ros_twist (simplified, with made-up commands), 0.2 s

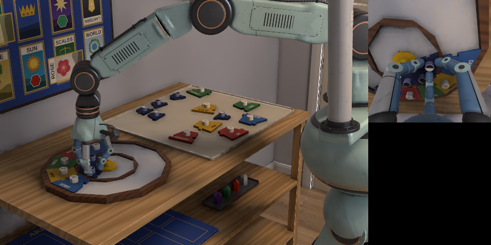R 495 462 36, 1 1 -100, 44 90 1, 27, tips 0 -21 146, 19 10 146, -19 11 146. Base. Camera -548 1357 707, 58 -72 -37, -78 -62 -1

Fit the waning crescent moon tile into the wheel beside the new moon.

twist: {linear: {x: 0.000, y: 0.000, z: 0.015}, angular: {x: 0.00, y: 0.00, z: 0.00}}
gripper: {position: 0.029}
thumb: {thumb_x: 0.000, thumb_y: -0.003, thumb_z: 0.005}
index: {index_x: 0.000, index_y: 0.000, index_z: 0.000}
middle: {middle_x: 0.000, middle_y: 0.000, middle_z: 0.000}
cmd_vel: {linear: {x: 0.000, y: 0.000}, angular: {z: 0.00}}
